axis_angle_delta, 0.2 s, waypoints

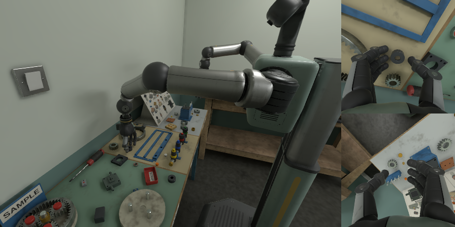R 471 -363 174, 0 -1 -100, 33 94 -1, 43, tips 0 -31 145, 23 28 146, 0 29 147, -23 29 146. L 649 265 26, -1 0 -100, -43 90 1, 44, tips 0 32 145, 23 -30 147, 0 -30 147, -23 -30 147. Base. Camera 120 790 553, 43 -80 -42, -88 -48 3

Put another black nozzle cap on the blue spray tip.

right gripper: 4.3; thumb: 0.0 0.0 0.0; index: 0.0 0.1 0.0; middle: 0.0 0.0 0.0; ring: 0.0 0.0 0.0
left position: 0.0 0.0 -0.5; gripper: 4.4; thumb: 0.0 0.0 0.0; index: 0.0 0.0 0.0; middle: 0.0 0.0 0.0; ring: 0.0 0.0 0.0
base: 0.0 0.0 0.0
